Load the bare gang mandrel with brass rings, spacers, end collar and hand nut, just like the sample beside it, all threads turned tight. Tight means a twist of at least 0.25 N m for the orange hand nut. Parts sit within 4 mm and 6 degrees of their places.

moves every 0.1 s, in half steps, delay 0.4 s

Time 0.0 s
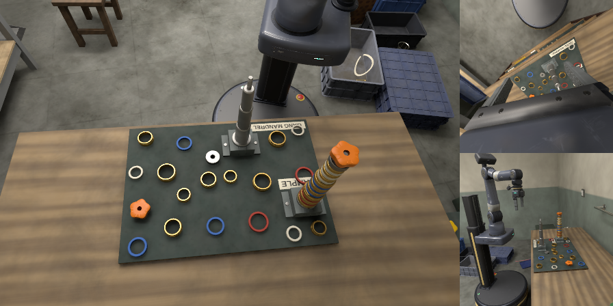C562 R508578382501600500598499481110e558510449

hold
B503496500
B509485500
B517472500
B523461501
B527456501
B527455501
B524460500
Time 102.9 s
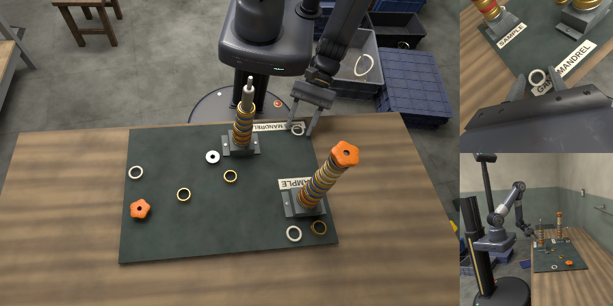C562 R552664356468564431409500542049e577542392

hold
R498490499
R496476499
R488452500500504500500
R483428496498508499500
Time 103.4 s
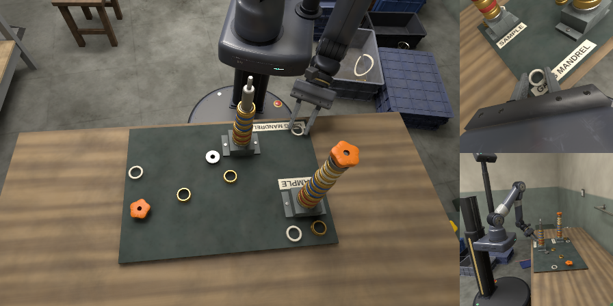C562 R552664357468564431409499542035e577542392

R474410495500514500500
R467402492500520500500
R462402492500522500500
R459400493499524502500
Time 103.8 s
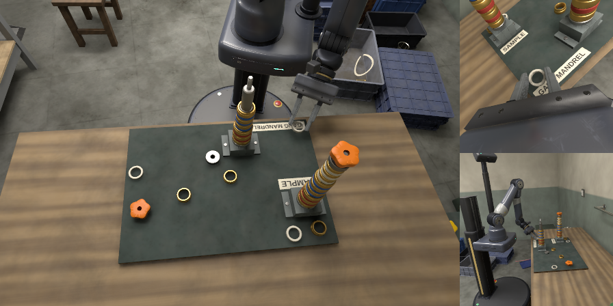C562 R551654356466564431410500544035e569531398

R459402493499524502500
R458404491500524500500
R455404492502526501500
R453406491501526503500
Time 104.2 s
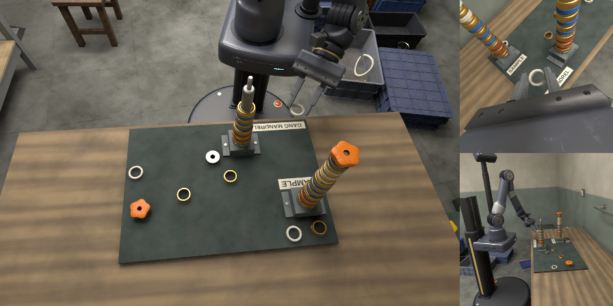C562 R543632354456564437418500558035e548516415

R449408490499524502500
R444412487499522502500
R436422484499516502500
R429438480499508502500
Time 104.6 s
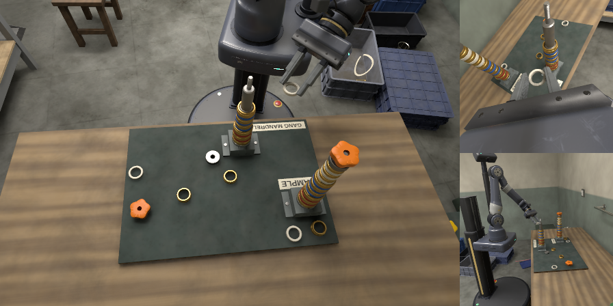C562 R534611352445565447430500572035e533511430

R435468479
R449494479
R471508486
R486512493500500500500
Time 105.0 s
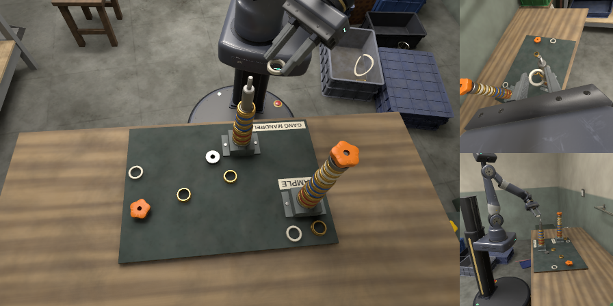C562 R523596349440565453439500579035e527510438

R495508497
hold
hold
hold
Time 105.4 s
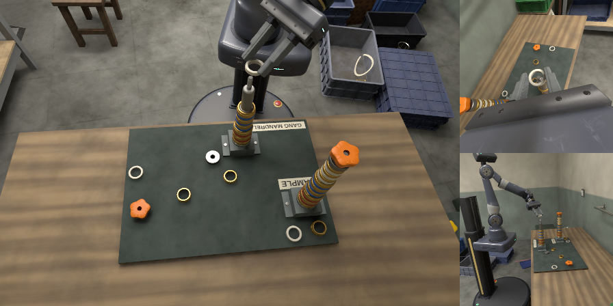C562 R514595345439564453439500579035e527510439

R498514499
R495528497
R495540497
R497544498
R498542499
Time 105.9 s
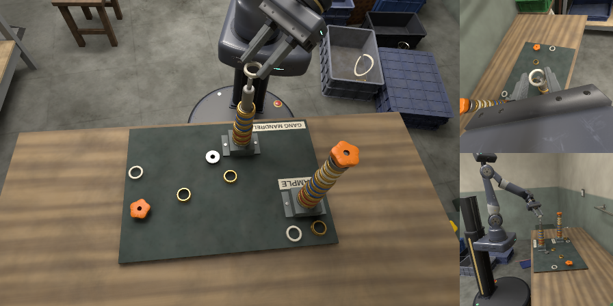C562 R513597345439564453439500579035e527510438

R498538499
R499536502
R499536502
R500538500
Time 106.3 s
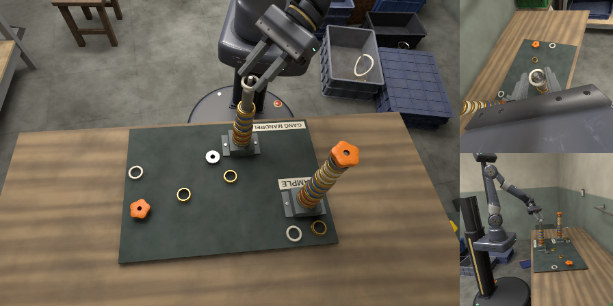C562 R513606344439564454440500580035e529511431

R500540500
R500534500
R500530500
R500520500
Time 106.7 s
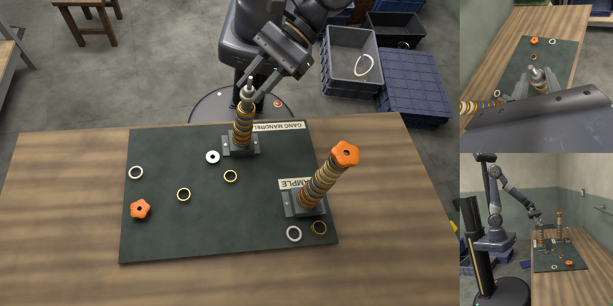C562 R513614344439564454440500580035e532512424

R500510500500500500513
hold
hold
hold
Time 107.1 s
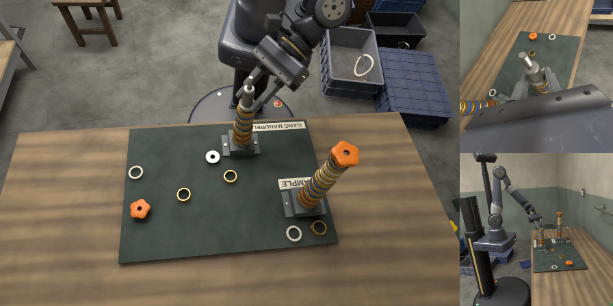C562 R513620344439564454440500580035e534513417

hold
hold
R506496506
R519490510
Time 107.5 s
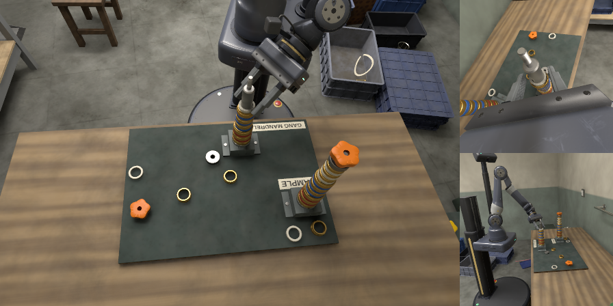C562 R513621344439564454440500580048e534513417

R547488505
R572490492500500500493
R587498476
R593508460
R592514450500504500500
R587518447500508500500
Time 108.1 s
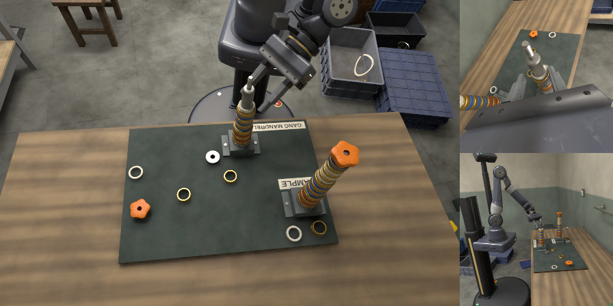C562 R520619345439564454440500580048e537513418

R584520445499518497500
R581522443499528497500
R574526438500534500500
R564530435500536500500
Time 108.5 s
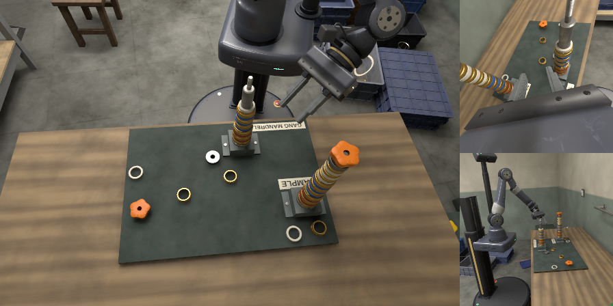C562 R540621336437564455442499581041e549519406

R550538428498536499500
R533546421498536499500
R519552419498534499500
R510556418498532499500
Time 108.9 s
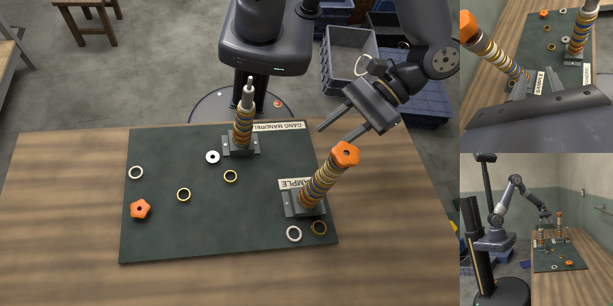C562 R558626323429564470461499592041e563534389

R504560421498524499500
R498562427498516499500
R497556443498508499500
R496546462
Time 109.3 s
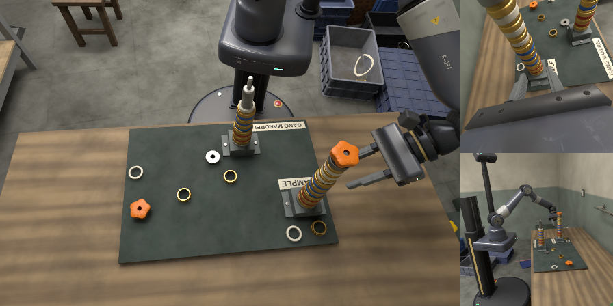C562 R565637305424564491487499599041e570560370

R497532479
R497518491
R498506496
R498500499
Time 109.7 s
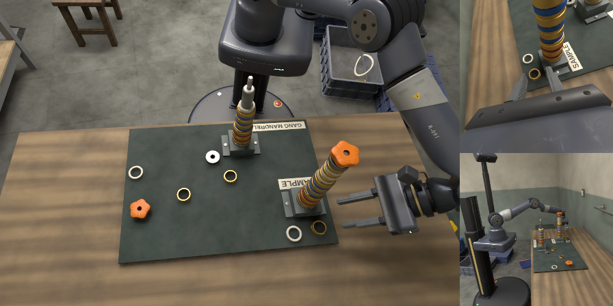C562 R566649292424565499498499600041e571581361

R499498502
hold
hold
hold
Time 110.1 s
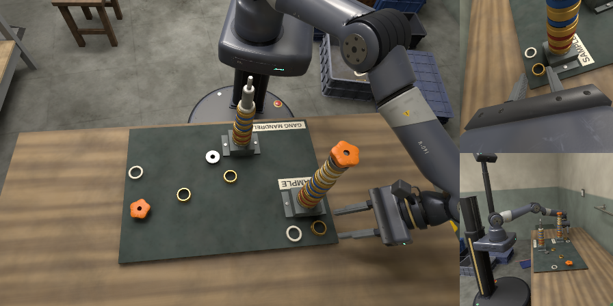C562 R565655289424565499498500600041e571589360

hold
R498496503
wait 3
R496504502
R494512501
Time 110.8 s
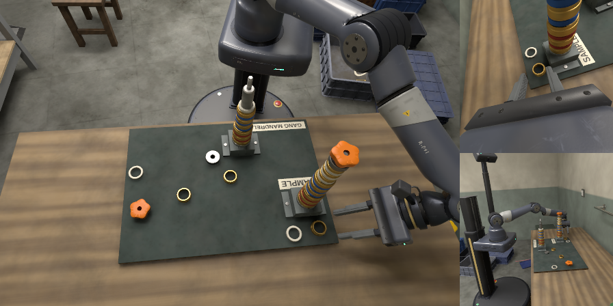C562 R565655289424565498498500600041e571588360

R493522503
R493530503
R493532503
R492530502
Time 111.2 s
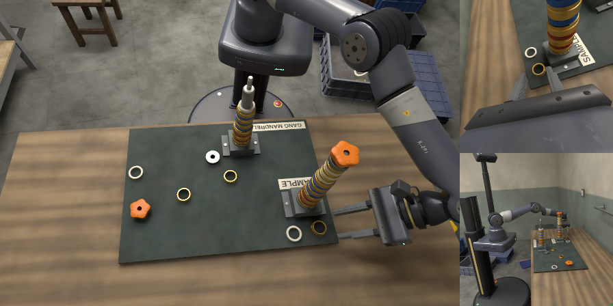C562 R565656289424565498498500600041e571589360

R483518501
R475508502
R475500502
R477498502
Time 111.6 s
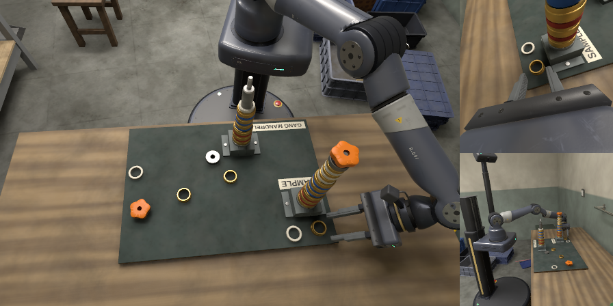C562 R563663289424565498498500600041e570592359

R480498501
R486498500
R490498501
hold
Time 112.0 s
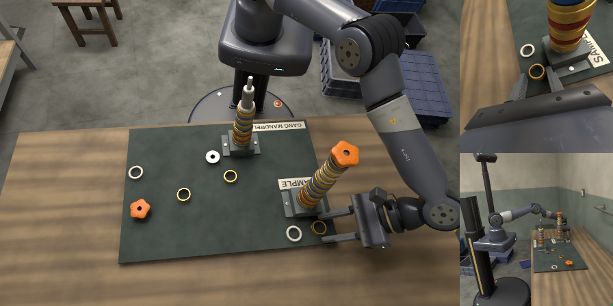C562 R558664289424565498498500600041e568589358

R496498502
hold
hold
hold
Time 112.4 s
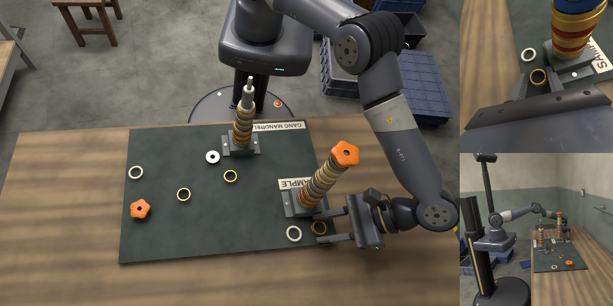C562 R556664289424565498498500600041e567588358

R501498503499500502483
hold
R499498502500500500500
hold
hold
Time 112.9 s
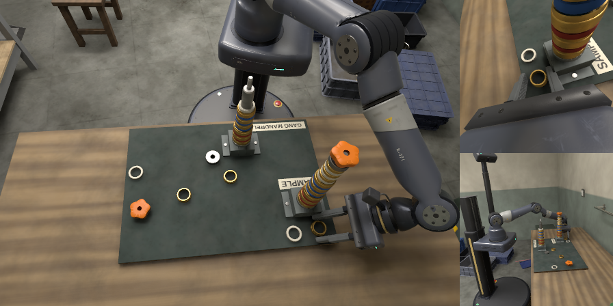C562 R556664289423564498498500600038e567588358

hold
R499488502
R501474503
R511450505500498500500
R522428510500492500500
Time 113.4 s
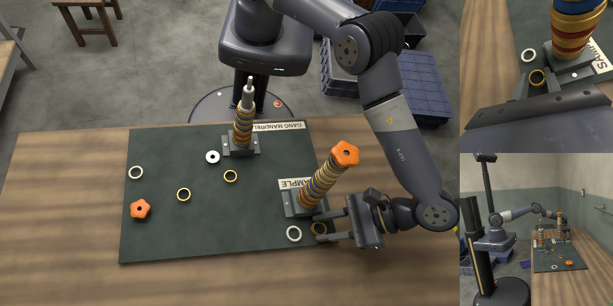C562 R556664289423564498498500600035e567588358

R533416522500484500500
R538416537500478500500
R531420554500474500500
R517426569500472500500
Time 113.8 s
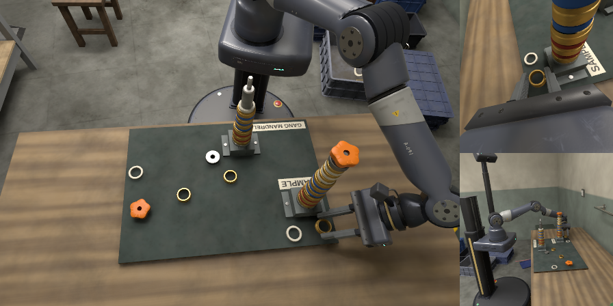C562 R558657289423564497496500600035e568584359

R503430576500472500500
R492432578500474500500
R480436578503476499500
R471438577503476499500
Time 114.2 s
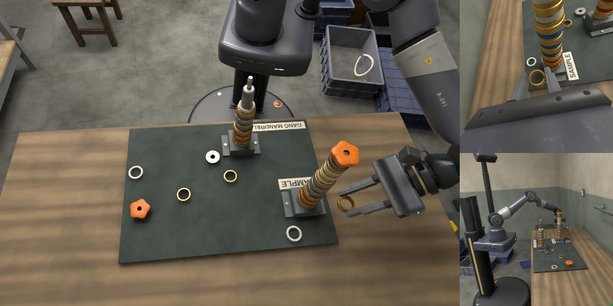C562 R566637300426564481476500597035e570556372

R462440573500476500500
R452440569500476500500
R442442563502478501500
R434442557502482501500
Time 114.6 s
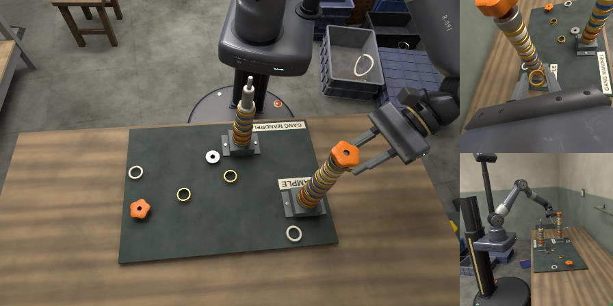C562 R562623317431565467457500590035e563533390

R427446553500488500500
R422448549
R417450543
R412452540
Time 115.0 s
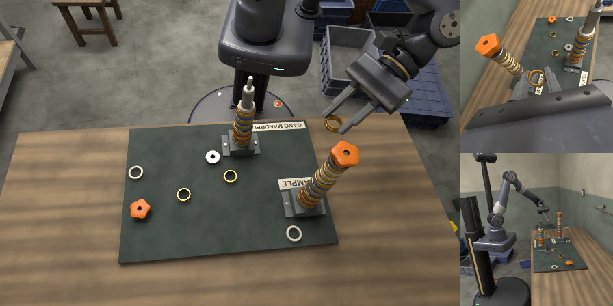C562 R552612329437565456443500582035e552521405

R408458535501500503500
R409464529
R422476521
R439488513
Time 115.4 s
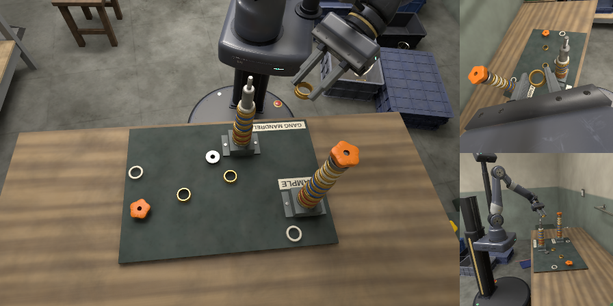C562 R533599341439565454440500580035e534511427

R462500504
R479504498
R492504497
R497502501
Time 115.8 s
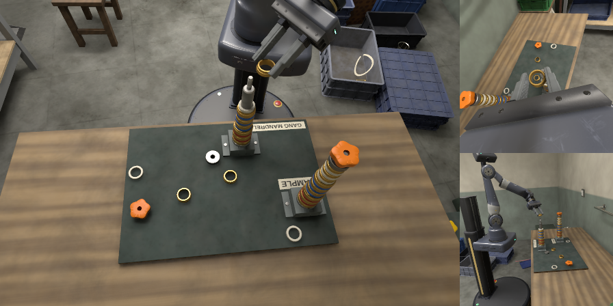C562 R516594345439564454439500580035e527510439

hold
hold
hold
hold
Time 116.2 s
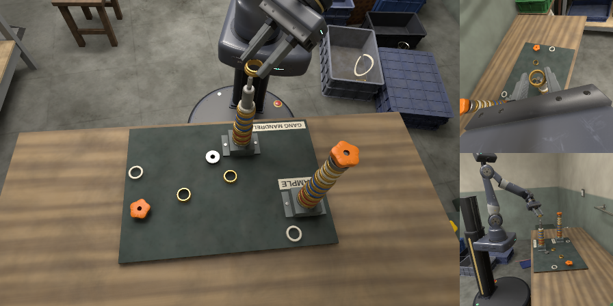C562 R513595345439564454440500580035e527510439

R498500499
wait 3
R497518498
R493534496
R494544494
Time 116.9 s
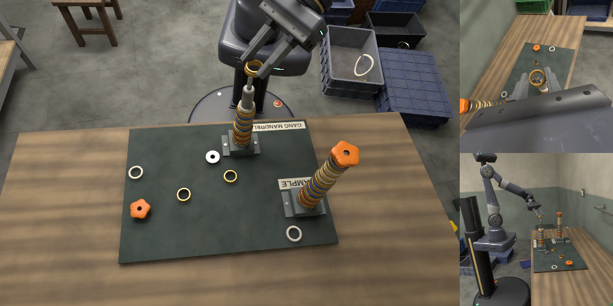C562 R513595345439564454440500580035e527510439

R495546497
R497544498
R498540499
R499540502
R500540500
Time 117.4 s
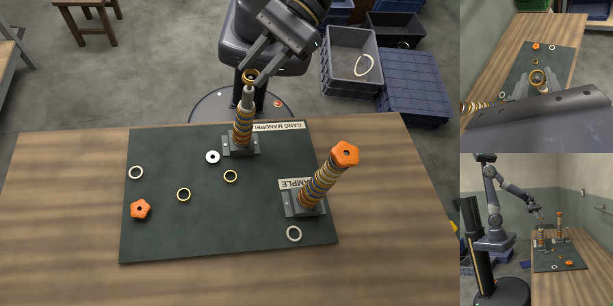C562 R512603344439564454440500580035e529511432

R500538500
R500534500
R500522500
R500512500500498500513
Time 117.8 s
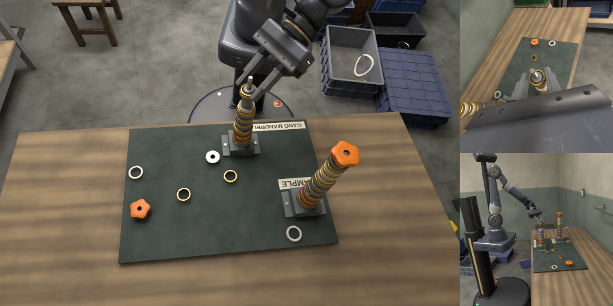C562 R512612344439564454440500580035e531512424

R499506502
hold
hold
hold
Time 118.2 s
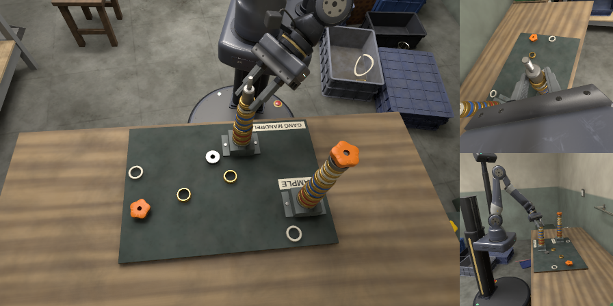C562 R512618344439564454440500580035e533513419

hold
hold
hold
R506494506
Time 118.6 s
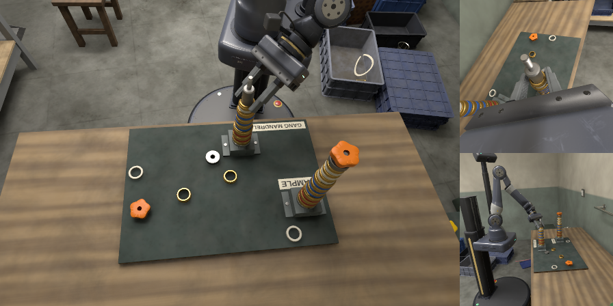C562 R512619344439564454439500579041e533513419

R514488519
R518484545
R514486569501500498500
R485502581507500497500
R450524580517498497500
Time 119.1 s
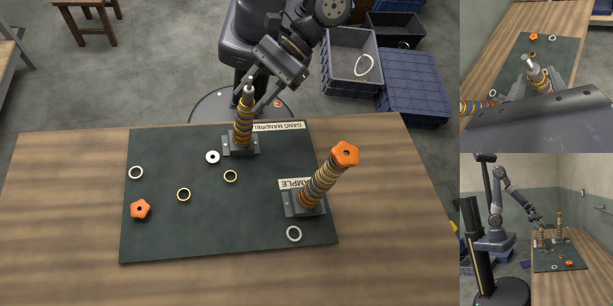C562 R513618345439564454439500579048e533512421

R427548560525494490500
R421564537531488482500
R421570511529482478500
R426570489524476478500
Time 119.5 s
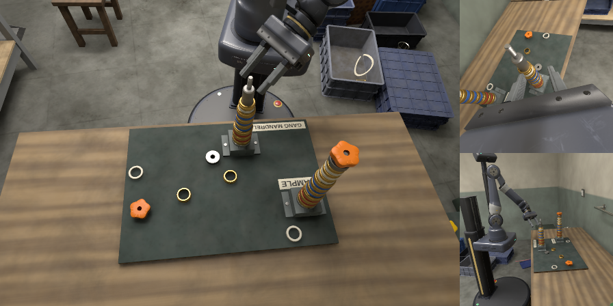C562 R513617360440566455439497579048e528510434

R430564468514472478500
R434554454503470481500
R433542442493468486500
R428530427485466490500
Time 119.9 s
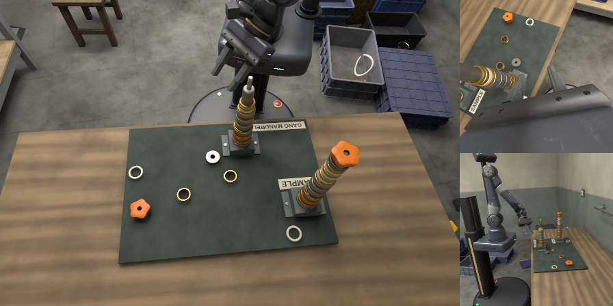C562 R498629366452580464431491572048e527510432

R428520420481464497500
R431510416476464504500
R427502414470466509500
R423498413467466514500
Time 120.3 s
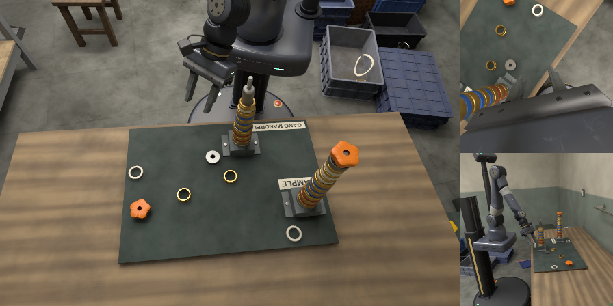C562 R482642355475587456415501552048e511516411

R418506420470472516500
R416520431478482515500
R427532447486490510500
R445540467
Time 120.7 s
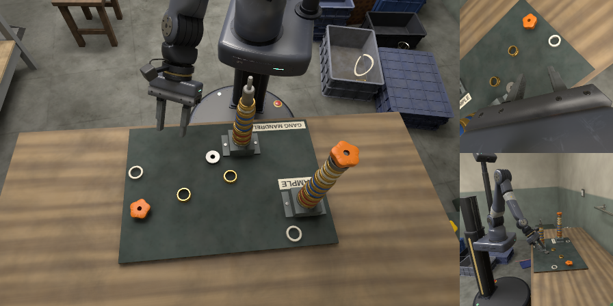C562 R466645337487576436404506527048e495525401

R466536483
R484526492499502502500
R495512497
hold
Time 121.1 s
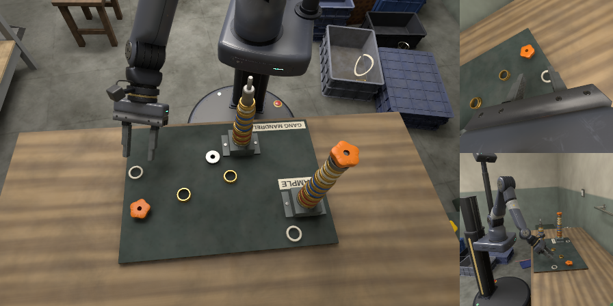C562 R450650323489565425401500514048e481537393

hold
hold
hold
hold
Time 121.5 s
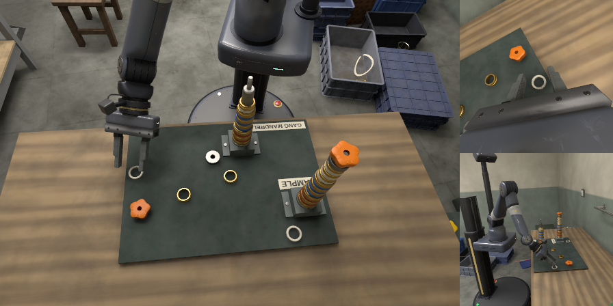C562 R446655322488564424401500515048e479540391

R503498502
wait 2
R500502500
R503512499
R503524499
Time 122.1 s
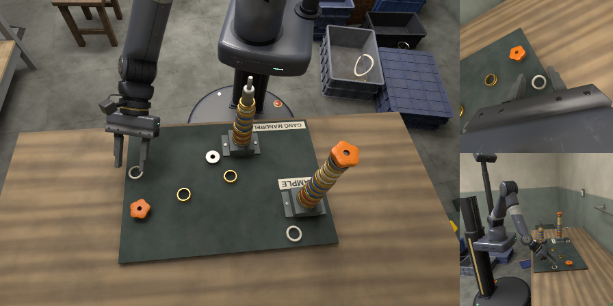C562 R447655322488564424401500515048e479540391

R503530499
R502530501
R502522501
R502512501
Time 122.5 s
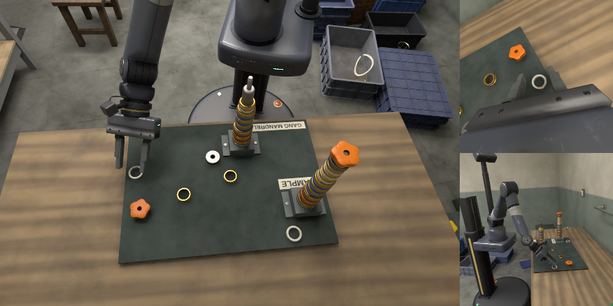C562 R447658322488564425401500515048e478542390

hold
hold
hold
R499498502500500500476
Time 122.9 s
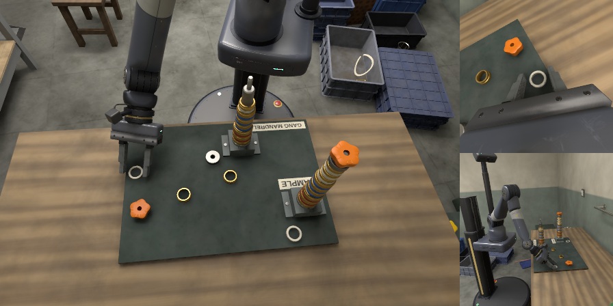C562 R447663321488564424401500515048e476546387

hold
hold
hold
hold
hold
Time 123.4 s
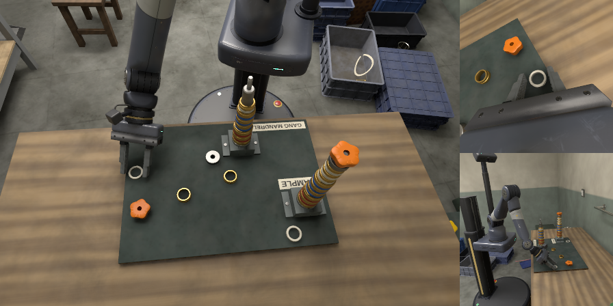C562 R447663321488564425401500515036e476546387

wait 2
R503490502
R505474503498498499500
R516450508500492500500
R532430514500486500500
R547418519500476500500
R558412524500466500500
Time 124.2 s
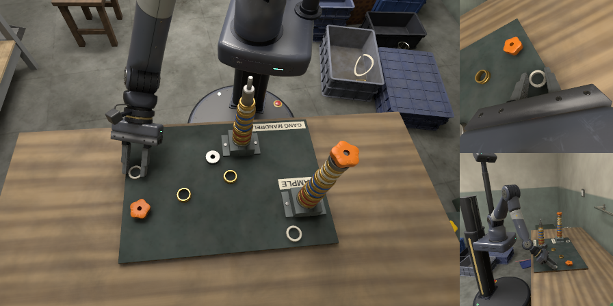C562 R448661322488564424401500515035e477544389

R563414527500460500500
R567414529501456498500
R570418532501456498500
R572420533501456498500
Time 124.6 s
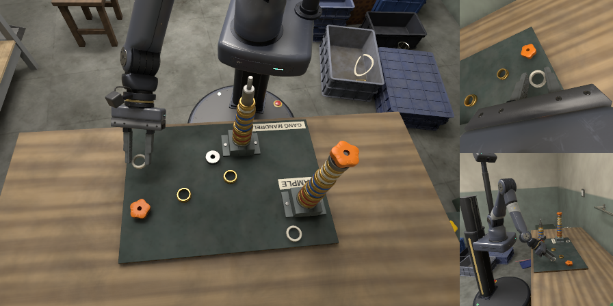C562 R455646324499564423400499501035e485531398

R573418534500454500500
R573418534500454500500
R573420534501454498500
R573422534501452498500
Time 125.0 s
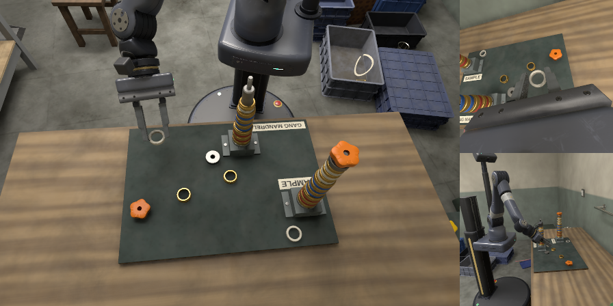C562 R468630330520564426403500474035e493523407

R575422535501450498500
R576424533501450498500
R582430528499458497500
R586442523498468499500
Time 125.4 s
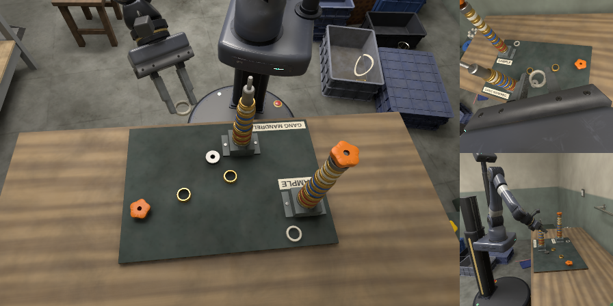C562 R486610338546565439420500440035e506515419

R576472512498480499500
R558498502
R535510497
R517510497
